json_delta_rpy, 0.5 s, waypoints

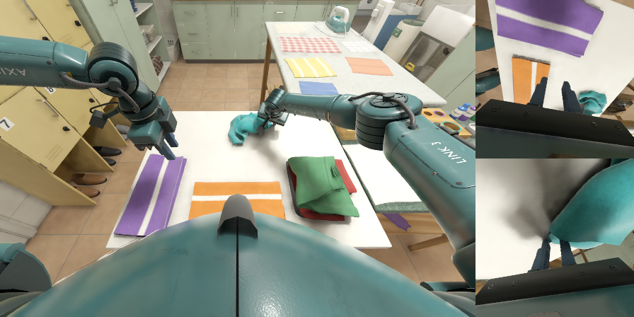R 698 -145 837, 52 -10 -85, 38 92 12, 20. L 397 168 1003, 10 -10 -99, 100 0 10, 30. Base. Head 0 52. Camera 104 0 1335, 62 0 -78, 0 -100 0

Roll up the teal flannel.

{"right": {"position": {"x": 1.5, "y": 4.2, "z": -2.0}, "rotation": {"roll": 1.1, "pitch": -0.5, "yaw": 0.5}, "grip": 0.07}, "left": {"position": {"x": 0.4, "y": -0.1, "z": -0.2}}, "base": {"forward": -0.1, "left": 0.0, "turn_left": 0.0}}
